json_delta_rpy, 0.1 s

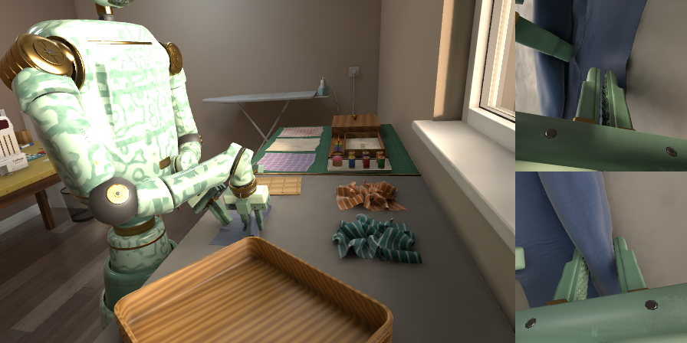R 405 -18 18, 5 26 -97, 100 0 5, 27. L 317 -2 20, 68 -26 -69, -71 -1 -70, 5. Base. Camera 670 -792 454, -28 90 -33, 96 27 -8

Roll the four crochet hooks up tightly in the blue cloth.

{"left": {"grip": 0.07}}
